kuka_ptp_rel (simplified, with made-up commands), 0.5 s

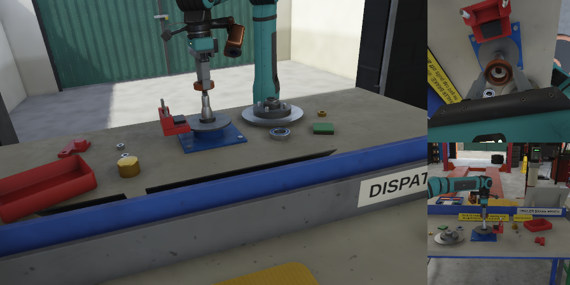R joints 53 -5 100 0 84 -131, 389 -439 164, 0 0 -100, -98 21 0, 56. Camera 1168 -785 371, -82 38 -42, 45 89 -8

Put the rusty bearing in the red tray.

PTP_REL {A1 3.86, A2 7.39, A3 -8.85, A4 0.09, A5 1.40, A6 17.69}
GRIP(45.3)
